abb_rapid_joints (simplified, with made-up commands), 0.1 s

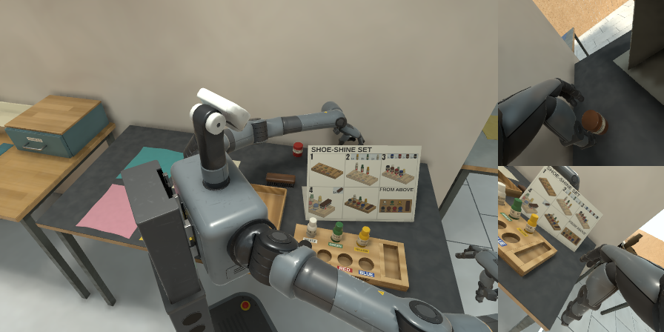R joints 67 83 -90 61 -19 63 87, 614 -415 175, 9 15 -98, 51 84 17, 96, tips 17 -13 122, 29 106 123, 6 107 125, -18 107 121. L joints 61 39 -45 52 70 -55 -7, 779 260 99, -1 -1 -100, -91 41 0, 69, tips 17 -4 124, 27 -89 125, 6 -90 124, -13 -40 67. Torso joints 636. Base. Camera -118 -545 994, 33 68 -66, 89 -46 -3
T_ROB_R: MoveAbsJ [66.9,83.2,-89.8,60.8,-18.6,62.6,87.2], v10, fine, tool0;
T_ROB_R: g_MoveTo 96.0;
T_ROB_R: Set_thumb [16.9,-12.7,121.9];
T_ROB_R: Set_index [29.1,106.0,123.5];
T_ROB_R: Set_middle [5.6,107.0,124.6];
T_ROB_R: Set_ring [-18.0,106.8,121.1];
T_ROB_L: MoveAbsJ [60.8,39.2,-44.8,52.2,69.8,-54.7,-7.5], v10, fine, tool0;
T_ROB_L: g_MoveTo 69.3;
T_ROB_L: Set_thumb [16.6,-3.9,123.9];
T_ROB_L: Set_index [27.4,-89.4,124.8];
T_ROB_L: Set_middle [5.6,-90.0,124.2];
T_ROB_L: Set_ring [-13.1,-40.4,66.6];
Set_torso [635.6];
Set_base [0.0,0.0,0.0];

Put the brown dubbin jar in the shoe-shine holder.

T_ROB_R: MoveAbsJ [66.9,83.2,-89.8,60.7,-18.6,62.6,87.3], v10, fine, tool0;
T_ROB_R: Set_thumb [16.8,-12.7,121.9];
T_ROB_L: MoveAbsJ [60.7,39.2,-44.8,52.2,69.8,-54.5,-7.5], v10, fine, tool0;
T_ROB_L: Set_thumb [16.8,-4.3,123.9];
T_ROB_L: Set_index [27.2,-88.9,124.8];
T_ROB_L: Set_middle [5.6,-90.2,124.3];
T_ROB_L: Set_ring [-13.1,-40.6,66.6];
Set_base [-0.2,0.0,0.0];
